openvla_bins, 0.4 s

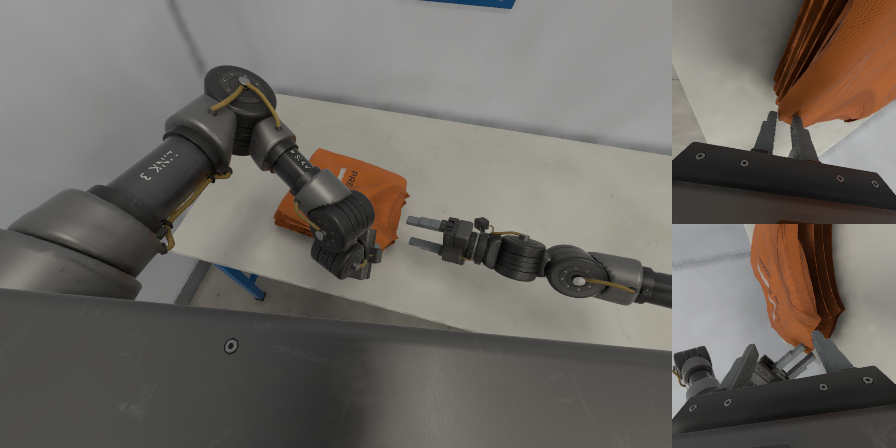R 189 19 577, -82 -23 53, 30 61 73, 75. L 98 72 609, 46 10 88, 16 -99 3, 21. Base. Head 5 60. Camera 646, 0 -50 -87

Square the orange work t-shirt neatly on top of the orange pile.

128 128 128 128 128 128 176 129 128 129 128 126 129 38 128 128 128 128 128
